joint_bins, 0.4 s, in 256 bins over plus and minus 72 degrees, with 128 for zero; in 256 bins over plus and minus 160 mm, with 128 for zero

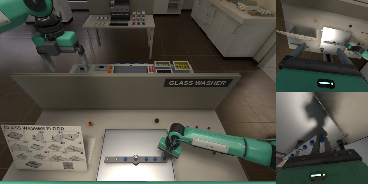R joints 35 44 -81 110 -117 74 -86, 329 -147 95, -30 17 -94, -50 -87 0, 16. L joints 105 53 -84 113 106 -103 62, 505 249 583, 0 0 -100, 0 -100 0, 110. Torso joints 918. Base. Head 0 48. Camera 134 1 867, 67 0 -75, 0 -100 0

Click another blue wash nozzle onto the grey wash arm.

125 128 128 122 130 120 121 1 128 128 128 128 128 128 128 255 128 128 128 128 128 128
